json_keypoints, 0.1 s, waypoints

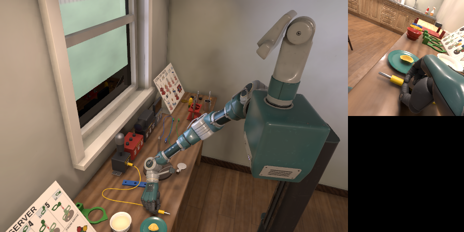R 406 -98 5, -28 33 -90, 20 94 28, 0, tips 18 36 107, 19 52 109, 6 44 68, -10 40 61, -21 40 55. Base. Camera 312 648 1006, 5 -85 -52, -99 -9 6
{"arm": {"points": [439.0, -137.1, 113.0, 403.6, -106.9, 2.0, 407.7, -88.1, 7.5], "thumb": [18.0, 35.9, 106.6], "index": [18.9, 52.2, 108.7], "middle": [6.2, 43.5, 68.1], "ring": [-9.8, 40.3, 60.7], "little": [-21.0, 40.4, 54.8]}, "base": [0.0, 0.0, 0.000]}

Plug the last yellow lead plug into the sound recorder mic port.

{"arm": {"points": [438.4, -137.2, 131.0, 403.1, -107.2, 19.8, 407.3, -88.0, 25.6], "thumb": [18.0, 38.9, 105.6], "index": [19.9, 48.2, 106.7], "middle": [6.2, 43.5, 67.1], "ring": [-9.9, 40.3, 59.2], "little": [-20.8, 40.9, 53.4]}, "base": [0.4, -0.2, 0.001]}
